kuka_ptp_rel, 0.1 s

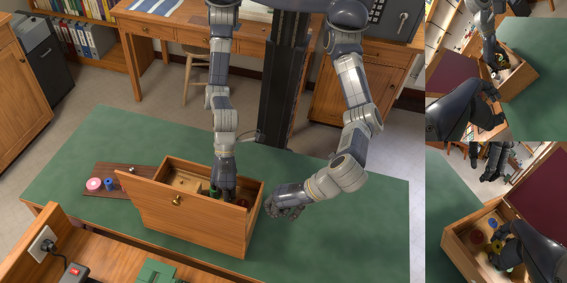R joints -17 45 -10 71 4 -79 6, 605 28 114, 0 0 -100, 93 37 0, 21, tips 15 28 124, 24 63 126, 7 65 125, -10 42 56, -22 41 51. L joints 24 74 -41 40 76 -90 -85, 656 205 187, 20 1 -98, -5 100 0, 30, tips 15 -24 124, 24 -70 126, 6 -69 125, -10 -40 66, -22 -39 60. Torso joints 582. Base. Camera 1179 239 1040, -61 -28 -75, -40 92 -2

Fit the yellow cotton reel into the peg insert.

R: PTP_REL {A1 0.02, A2 -0.04, A3 0.00, A4 -0.16, A5 0.01, A6 0.20, A7 -0.03}
R: GRIP(6.2)
L: GRIP(30.1)
